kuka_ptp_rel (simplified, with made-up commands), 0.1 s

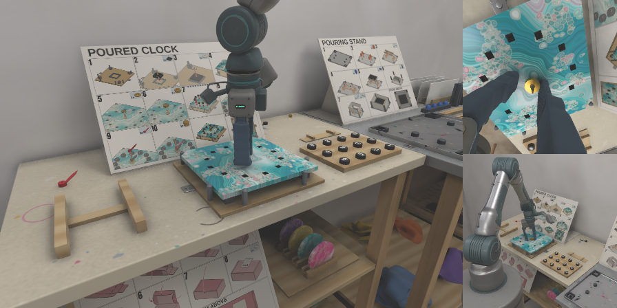R joints -5 43 103 -12 32 165, 593 23 38, 5 -11 -99, 50 -86 12, 39. Torso joints 212. Base. Camera 253 497 280, 57 -72 -39, -79 -62 -2

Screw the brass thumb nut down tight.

PTP_REL {A1 0.24, A2 -0.03, A3 0.00, A4 0.81, A5 -0.62, A6 -6.97}
GRIP(38.9)
